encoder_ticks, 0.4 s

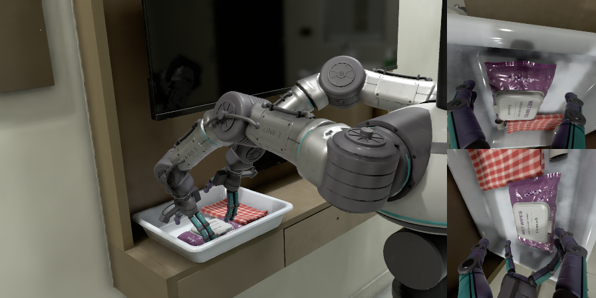R joints 111 -17 41 65 -76 -39 -97, 445 67 824, 50 9 -86, -87 6 -50, 79, tips 0 -46 96, 8 45 97, -8 45 97. L joints 104 -10 -18 54 46 -52 158, 461 127 770, 9 -27 -96, 100 2 9, 83, tips 0 58 91, 8 -57 91, -8 -57 91. Torso joints 236. Camera -283 660 1206, 73 -62 -27, -66 -75 -6
3310,1860,2511,2793,1186,1601,943,79,0,-46,96,8,45,97,-8,45,97,3227,1936,1849,2663,2566,1452,3843,83,0,58,91,8,-57,91,-8,-57,91,236

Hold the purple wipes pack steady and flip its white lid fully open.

3310,1860,2511,2794,1186,1601,943,79,0,-46,96,8,45,97,-8,45,97,3186,1942,1851,2634,2567,1470,3842,83,0,56,92,8,-58,92,-8,-58,92,236
